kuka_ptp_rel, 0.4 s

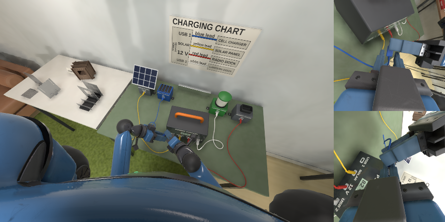R joints -48 -26 130 -12 -43 -100, 361 52 176, 69 56 -47, 9 57 82, 8. L joints 7 -19 131 50 -100 -32, 340 77 163, 16 -74 -65, -69 -56 47, 28. Torso joints 770. Base. Camera 98 12 829, 53 9 -84, 17 -99 0

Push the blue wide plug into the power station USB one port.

R: GRIP(0.0)
L: GRIP(3.5)
